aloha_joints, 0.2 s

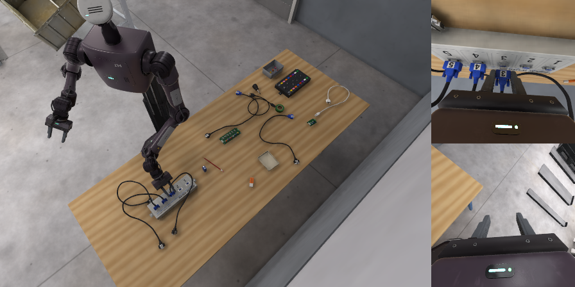R joints -16 39 -9 138 16 -89 4, 437 -305 354, 56 -32 -77, 4 -91 41, 58. L joints 8 13 -38 68 57 -53 42, 508 310 75, 40 59 -70, -82 57 0, 33. Torso joints 939. Base. Camera 876 695 1505, -46 -13 -88, -24 97 -2
[0.146, 0.232, -0.656, 1.179, 0.989, -0.934, 0.725, 0.30, -0.282, 0.678, -0.157, 2.413, 0.282, -1.554, 0.064, 0.53, 0.939, 0.000, 0.000, 0.000]

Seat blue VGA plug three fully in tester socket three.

[0.151, 0.226, -0.657, 1.165, 0.995, -0.926, 0.733, 0.00, -0.282, 0.678, -0.157, 2.413, 0.282, -1.554, 0.064, 0.53, 0.939, 0.000, 0.000, 0.000]
